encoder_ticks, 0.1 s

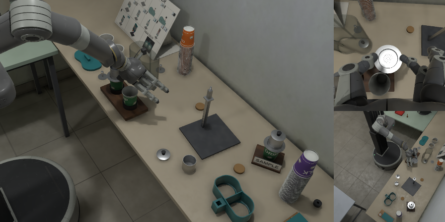R joints 63 50 49 117 53 -22 10, 673 -187 162, 64 -4 -77, -5 -100 1, 60, tips 0 -44 176, 30 105 171, 0 39 178, -30 106 170. Torso joints 789. Base. Camera 2 -1152 1217, 44 53 -73, 81 -58 6
2762,2618,2605,3385,2650,1797,2161,60,0,-44,176,30,105,171,0,39,178,-30,106,170,789,0,0,2048

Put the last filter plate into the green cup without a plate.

2835,2622,2658,3477,2589,1744,2215,45,0,-40,175,30,105,171,0,34,177,-30,107,170,789,0,0,2048
